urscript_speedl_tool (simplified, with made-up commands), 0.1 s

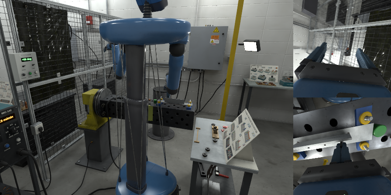R 230 563 1729, 0 100 0, -95 -1 31, 5. L -400 121 1967, -42 42 80, -89 0 -46, 94. Base. Camera 791, 0 31 95, 100 -1 0

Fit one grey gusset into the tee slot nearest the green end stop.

right: speedl(in_tool([0.022, 0.003, 0.020, 0.08, 0.04, 0.00]), a=5)
right: rq_move(254)
left: speedl(in_tool([0.000, 0.000, 0.000, 0.00, 0.00, 0.00]), a=5)
left: rq_move(0)
set_base([0.000, 0.000, 0.00])
